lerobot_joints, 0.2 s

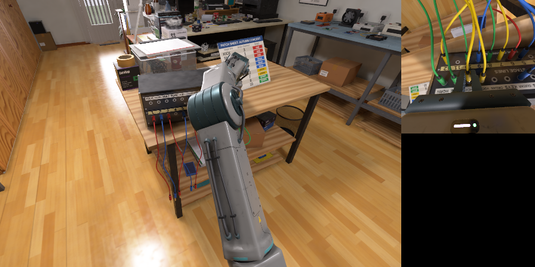R joints -13 45 -47 67 53 55 -43, 777 -111 879, 53 4 -85, -8 100 0, 13. Torso joints 293. Base. Head -11 39. Camera 7 134 1315, 76 -15 -63, -19 -98 0
{"j1.pos": -13.0, "j2.pos": 44.8, "j3.pos": -46.8, "j4.pos": 66.8, "j5.pos": 52.7, "j6.pos": 55.1, "j7.pos": -42.9, "grip.pos": 11, "t1.pos": 292.6, "forward.pos": 0.0, "left.pos": 0.0, "turn_left.pos": 0.0, "pan.pos": -10.9, "tilt.pos": 39.0}

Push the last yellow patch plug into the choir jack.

{"j1.pos": -12.2, "j2.pos": 46.1, "j3.pos": -46.5, "j4.pos": 64.5, "j5.pos": 53.0, "j6.pos": 55.5, "j7.pos": -41.9, "grip.pos": 0, "t1.pos": 292.7, "forward.pos": 0.1, "left.pos": 0.0, "turn_left.pos": 0.0, "pan.pos": -10.9, "tilt.pos": 39.0}
